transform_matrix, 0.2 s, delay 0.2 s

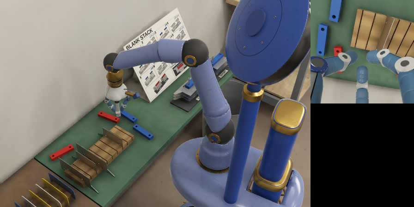R 484 49 173, 0 0 -100, 44 90 0, 17, tips 0 -16 147, 14 8 147, -14 8 146. Base. Camera -226 1026 1379, 34 -63 -70, -88 -47 -1
matrix: -0.898 0.439 0.000 0.484 0.439 0.898 -0.002 0.049 -0.001 -0.001 -1.000 0.173; gripper: 0.017; thumb: 0.000 -0.016 0.147; index: 0.014 0.008 0.147; middle: -0.014 0.008 0.146
base: 0.000 0.000 0.000

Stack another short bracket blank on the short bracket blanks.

matrix: -0.979 0.204 0.003 0.490 0.204 0.979 0.006 0.103 -0.002 0.007 -1.000 0.118; thumb: 0.000 -0.017 0.146; index: 0.015 0.008 0.147
